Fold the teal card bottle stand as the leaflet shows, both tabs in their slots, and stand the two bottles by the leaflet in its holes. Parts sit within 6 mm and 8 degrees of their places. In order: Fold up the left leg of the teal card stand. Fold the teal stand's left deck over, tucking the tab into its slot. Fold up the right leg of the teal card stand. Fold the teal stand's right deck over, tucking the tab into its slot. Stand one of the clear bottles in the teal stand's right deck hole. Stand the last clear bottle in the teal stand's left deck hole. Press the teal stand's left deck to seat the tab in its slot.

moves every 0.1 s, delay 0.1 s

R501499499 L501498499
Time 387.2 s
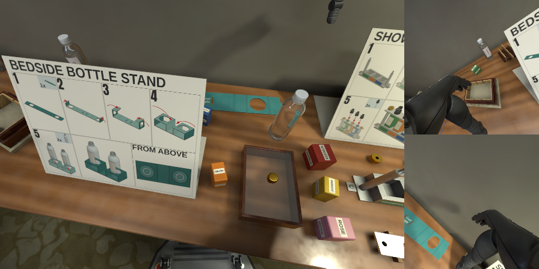C557 R563542356500600500498500600096t515488623i521606624m504606625r487607622l472604602e609541290 L356568309500600500501500400096t515512623i521394624m504394625r487393622l472396602e365569227

R501497499 L501496499
R502491498e501490497 L501491498e501496501
R502484497501500500500e502481493 L501484498501500500500e501490501
R502477497e501473491 L502477498e501482501
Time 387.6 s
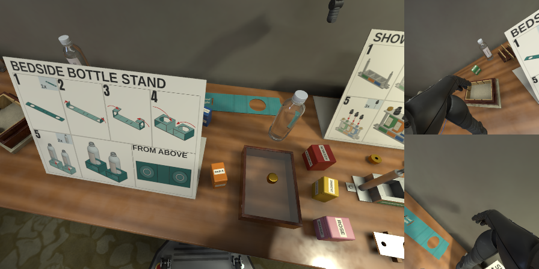C557 R563541356500600500498500600096t515488623i521606624m504606625r487607622l472604602e609542290 L356568310500600500501500400096t515512623i521394624m504394625r487393622l472396602e365569227

R501473497e499470493 L502473498e500475500
R501471499e497469494 L501471499e500472500
R501471500e497469494 L501471500e499471499
R501477500e498474495 L501475500e500475498
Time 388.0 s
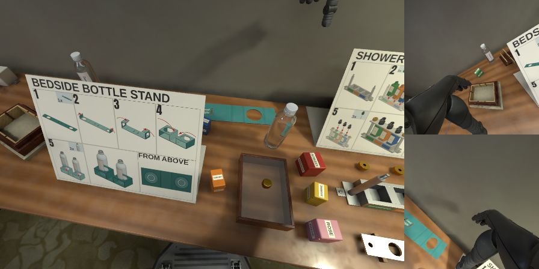C554 R563541361500600501498499600096t515488623i521606624m504606625r487607622l472604602e609540292 L356568314500600500501500400096t515512623i521394624m504394625r487393622l472396602e365571233

R501479500e499476495 L502477500e500476498
R501480499e499477495 L501479499e501478498
R502477500e499474495 L501476499e500475498
R502477500e499475496 L501476500e500476498
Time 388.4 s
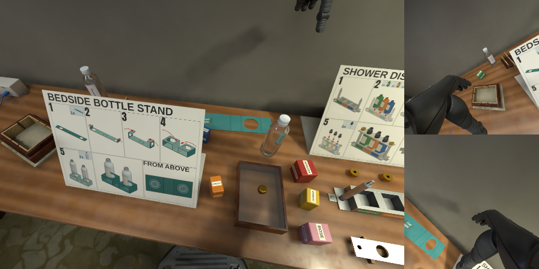C553 R562542364500600501498499600096t515488623i521606624m504606625r487607622l472604602e608540294 L356569318500600500501500400096t515512623i521394624m504394625r487393622l472396602e365570235

R501478500e499476496 L501477500e500476499
R501479500e499477497 L502478500e501478499
R501478500e499474497 L502477500e501476499
R502476500e499473497 L501474500e500474500
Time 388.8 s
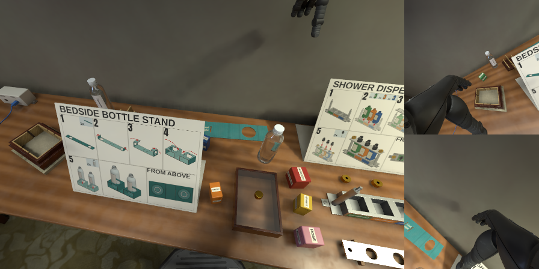C551 R562543368500600501498499600096t515488623i521606624m504606625r487607622l472604602e608540295 L356569321500600500501500400096t515512623i521394624m504394625r487393622l472396602e365571238

R502477500e499474497 L501476500e500476501
R501479500e499477498 L501478500e501479501
R501480500e500477498 L502479500e501481502
R501481499e501478498 L501480500e502482502
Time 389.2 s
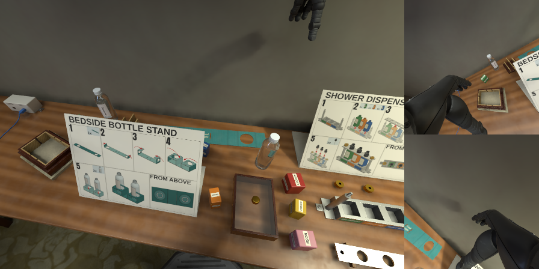C550 R562544370500600501498499600096t515488623i521606624m504606625r487607622l472604602e607539296 L356570323500600500501500400096t515512623i521394624m504394625r487393622l472396602e365571240

R502486499499500500500e502480498 L501484499e502487503
R502492499e502488498 L501491499499500500500e502493503
hold
hold
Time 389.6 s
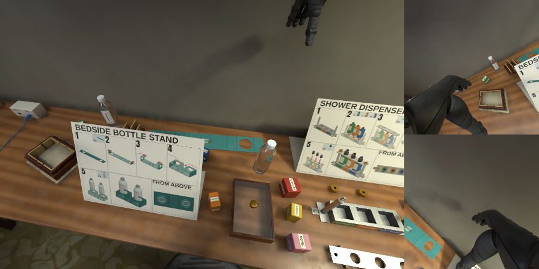C550 R562546370500600500498500600096t515488623i521606624m504606625r487607622l472604602e608539296 L356573324500600500501500400096t515512623i521394624m504394625r487393622l472396602e366573241

hold
hold
hold
B500501499
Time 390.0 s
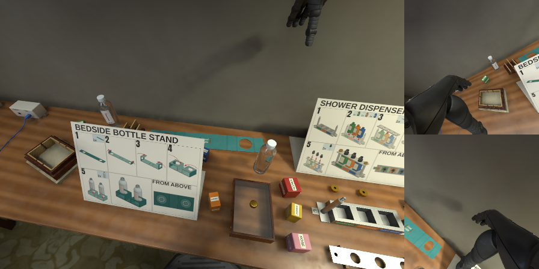C550 R562546370500600500498500600096t515488623i521606624m504606625r487607622l472604602e608539296 L356572324500600499502499400096t515512623i521394624m504394625r487393622l472396602e366572241

L502498499 B502507493
B504517482
B507528470
L495502501500500500500 B510538460
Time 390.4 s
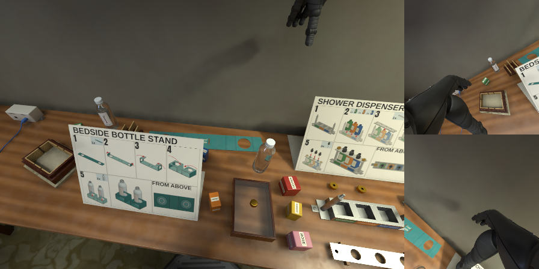C550 R562546371500600500498500600096t515488623i521606624m504606625r487607622l472604602e606539297 L355571324500600500502500400096t515512623i521394624m504394625r487393622l472396602e365572240

B513547452
R496499501500500500500 B515553446
B517556441
B517557440
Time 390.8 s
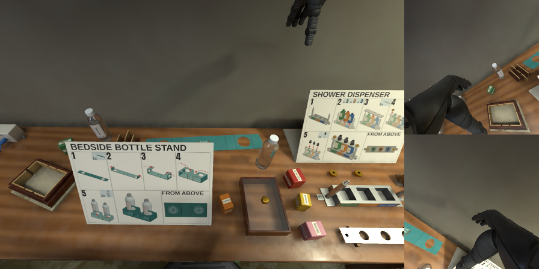C550 R562546371500600500498500600096t515488623i521606624m504606625r487607622l472604602e609539298 L356572324500600500502500400096t515512623i521394624m504394625r487393622l472396602e368573238

B517556440
R503500501 B516554442
B514550447
B512544454
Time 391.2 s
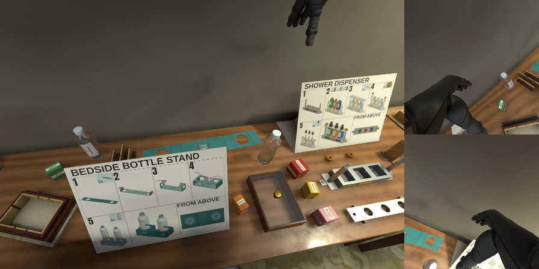C550 R563546371500600500498500600096t515488623i521606624m504606625r487607622l472604602e610539297 L356572324500600500502500400096t515512623i521394624m504394625r487393622l472396602e369572238

B510536462
B507526473
B504515484
hold
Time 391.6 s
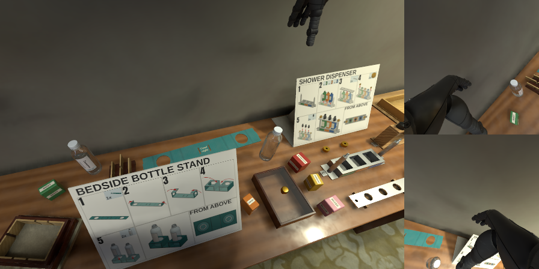C550 R563546370500600500498500600096t515488623i521606624m504606625r487607622l472604602e611539296 L357573324500600499502499400096t515512623i521394624m504394625r487393622l472396602e368572240

hold
hold
hold
hold
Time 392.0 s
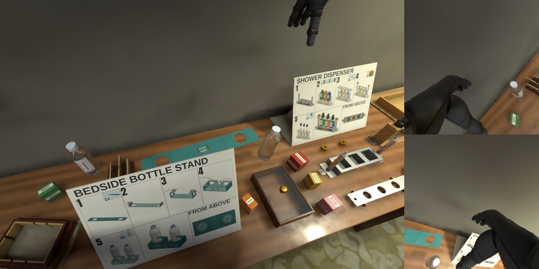C550 R563546370500600500498500600096t515488623i521606624m504606625r487607622l472604602e607539296 L356571324499600500502500400096t515512623i521394624m504394625r487393622l472396602e365572241

hold
hold
hold
hold
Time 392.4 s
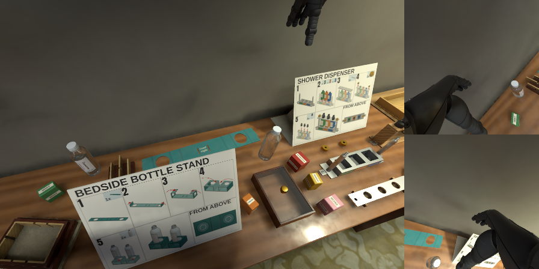C550 R562546371500600500498500600096t515488623i521606624m504606625r487607622l472604602e608539296 L356572324500600500502500400096t515512623i521394624m504394625r487393622l472396602e366572241

hold
hold
hold
L503498500500501500500
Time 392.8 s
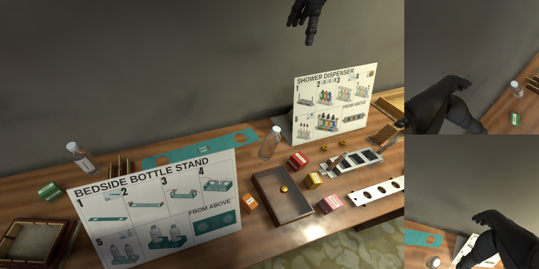C550 R562546371500600500498500600096t515488623i521606624m504606625r487607622l472604602e608539296 L356572324500600500502500400096t515512623i521394624m504394625r487393622l472396602e365572241

L508495503501503501500
L514490505502505503500
L520486507503507504500
L526484509503509504500
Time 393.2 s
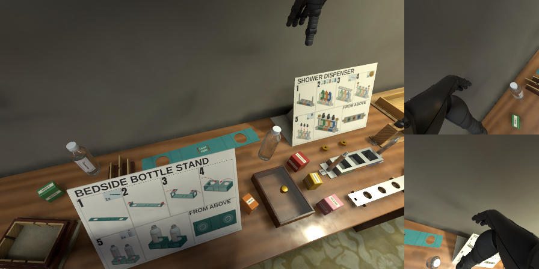C550 R562546371500600500498500600096t515488623i521606624m504606625r487607622l472604602e608539296 L359570325497600501497501400096t515512623i521394624m504394625r487393622l472396602e366571242

L532483510503511505500
L536482509503513506500
L539482506504514506500
L542484503504515505500e498485501
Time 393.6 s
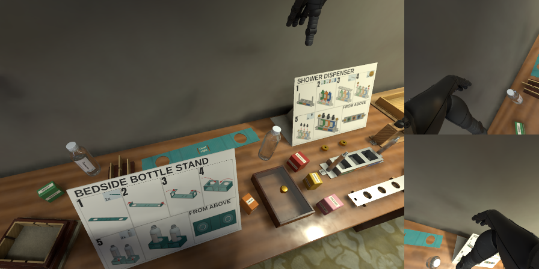C550 R562546371500600500498500600096t515488623i521606624m504606625r487607622l472604602e608539296 L370564329491599506482504402096t515512623i521394624m504394625r487393622l472396602e364565242

L544487500503515505500e498482500
L544491495501515505500e497480494
L543494491501515504500e497481492
L541499487500514502500e497482488
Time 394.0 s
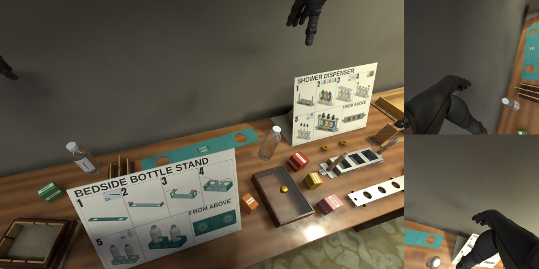C550 R562546371500600500498500600096t515488623i521606624m504606625r487607622l472604602e608539296 L386560329486598511462505407096t515512623i521394624m504394625r487393622l472396602e363559242

L539503483499513501500e497483486
L535507480498512499500e499485483
L533510477497511498500e499486482
L530512475496509497500e499487480
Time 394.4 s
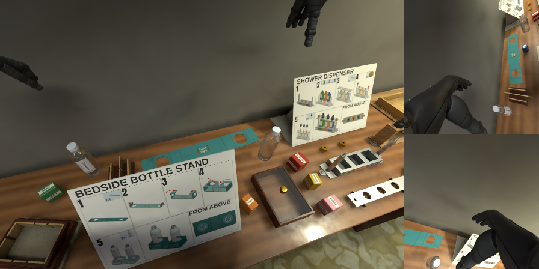C550 R562546371500600500498500600096t515488623i521606624m504606625r487607622l472604602e608539296 L400563323486598512447503415096t515512623i521394624m504394625r487393622l472396602e363552237

L528513474496508496500e500486479
L526513475496507494500e500491479
L523512476497506493500e500498483
L521512478497505494500e500506487
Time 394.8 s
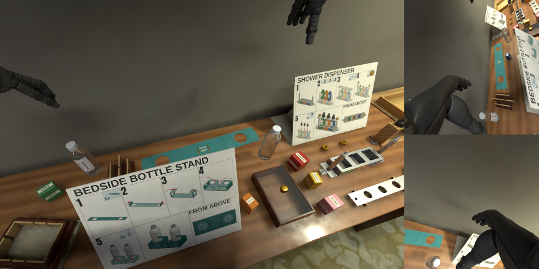C550 R562545371500600500498500600096t515488623i521606624m504606625r487607622l472604602e607538296 L411567313493599508439502421096t515512623i521394624m504394625r487393622l472396602e363547230

L518510481497504494500e500506490
L516510483496504494500e500504491
L513506486497503495500e500502491
L510505490498502496500e500503494
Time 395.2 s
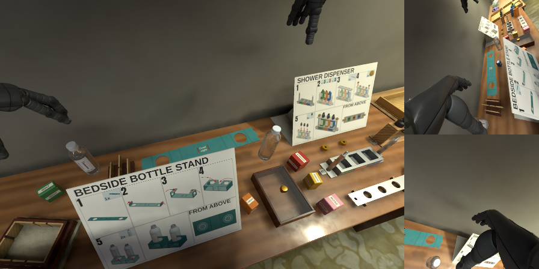C550 R562545371500600500498500600096t515488623i521606624m504606625r487607622l472604602e607539296 L418572306501600504435504424096t515512623i521394624m504394625r487393622l472396602e363549225

L507503493
hold
hold
hold
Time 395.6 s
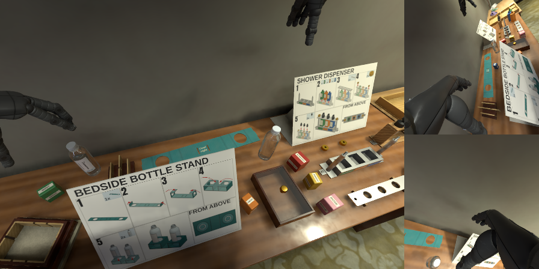C550 R562546371500600500498500600096t515488623i521606624m504606625r487607622l472604602e608539296 L420573304504600503434505425096t515512623i521394624m504394625r487393622l472396602e363550223

hold
hold
L501498500
hold
L501498499
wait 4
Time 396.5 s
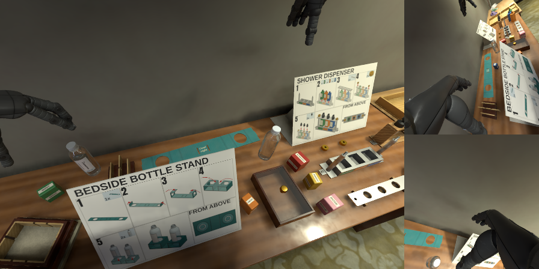C550 R562546371500600500498500600096t515488623i521606624m504606625r487607622l472604602e608539296 L420573304504600503434505425096t515512623i521394624m504394625r487393622l472396602e363550223

L501499500i499500500m500513500r500505501
Li496500500m500539491r500528499l501515506
Li495500500m501556468r501560478l505546502
Li496500500m502545454r502558452l507563477
Lm502522461r504532448l506546454
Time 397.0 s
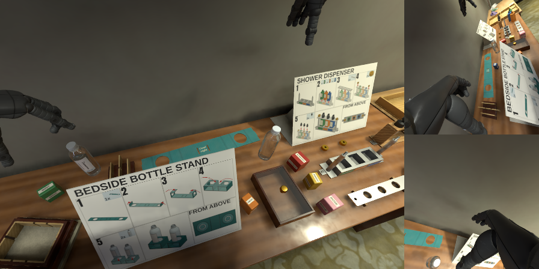C550 R562546371500600500498500600096t515488623i521606624m504606625r487607622l472604602e608539296 L420573304504600503434505425082t515512623i518394624m504435614r486428619l473416609e363550223

Lm501505480r502507468l503517460
Lr500500489l501500479
Lm500500498
Lr500500499
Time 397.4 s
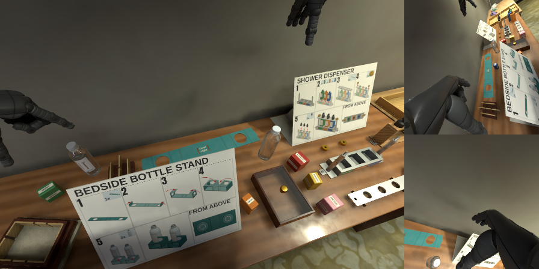C550 R562546371500600500498500600096t515488623i521606624m504606625r487607622l472604602e608539296 L420573304504600503434505425072t515512623i516395624m506456575r490460567l478461563e363550223

R499500499500500501500 Ll500500498
R496500499500500504500
R491501499500501507500e503499497
R487502498500502511500e505500496
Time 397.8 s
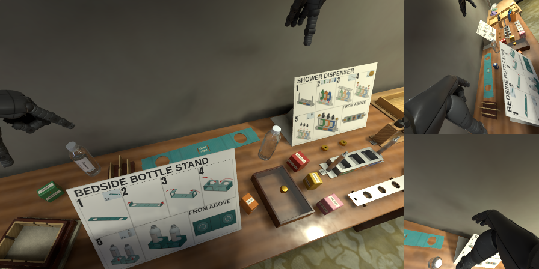C550 R561546370497600500498500600096t515488623i521606624m504606625r487607622l472604602e608539296 L420573304504600503434505425072t515512623i516395624m506456574r490460566l478461560e363550223

R482502496499502515500e506500495
R478503495498503519500e507502494
R475503493497504523500e509504493
R471501490495505527500e510505492
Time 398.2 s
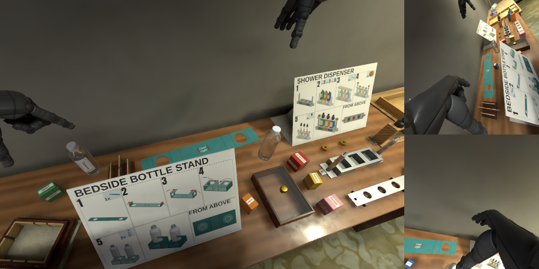C550 R553547369477597499501502600096t515488623i521606624m504606625r487607622l472604602e610539294 L420573304504600503434504425072t515512623i516395624m506456574r490460566l478461560e363550223

R468498488493506531500e510503492
R466497486489508535500e511503490
R466493483485509538500e512502488
R467489481481511541500e513504487
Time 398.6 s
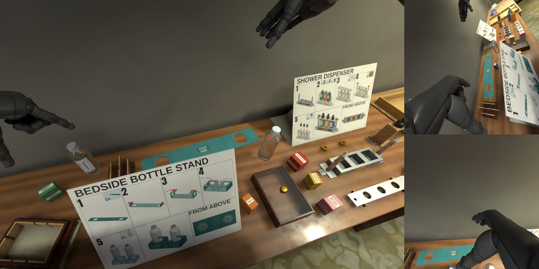C550 R538546365439579493507514599096t515488623i521606624m504606625r487607622l472604602e613541291 L420573304504600502434504425072t515512623i516395624m506456574r490460566l478461560e363550223

R470485481477513544500e513505487
R474481482472514546500e514504485
R481479485466515548500e514504484
R489476489461516549500e514504483
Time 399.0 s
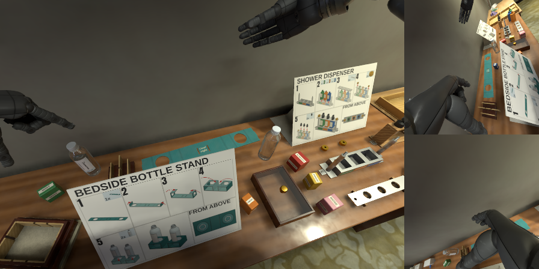C550 R525539358405528490505549587096t515488623i521606624m504606625r487607622l472604602e618542286 L420573304504600503434505425072t515512623i516395624m506456574r490460566l478461560e363550223

R498476494456517551500e514507483
R507479499453517552500e514508482
R516485506449518553500e514508481
R525493512446518553500e513505480
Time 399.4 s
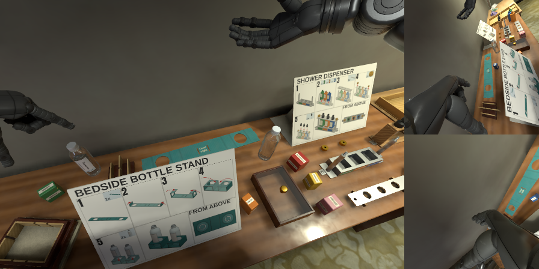C550 R525528357409462516473583548096t515488623i521606624m504606625r487607622l472604602e624544280 L420573304504600503434505425072t515512623i516395624m506456574r490460566l478461560e363550223

R533502516444518553500
R540514518443519554500
R544526518443520554500
R546539515443522554500
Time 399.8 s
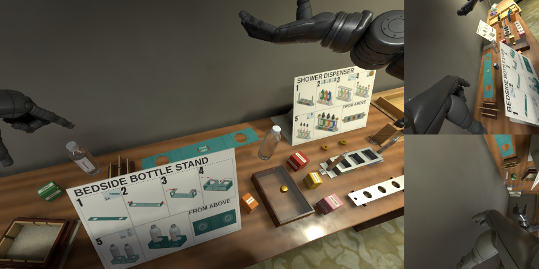C550 R539529365458445572423563503096t515488623i521606624m504606625r487607622l472604602e628546272 L420572304504600503434505425072t515512623i516395624m506456574r490460566l478461560e363550223

R547550509445523553500
R546559502447525553500
R543566494449526551500e508507479
R539569486452527548500e507502480
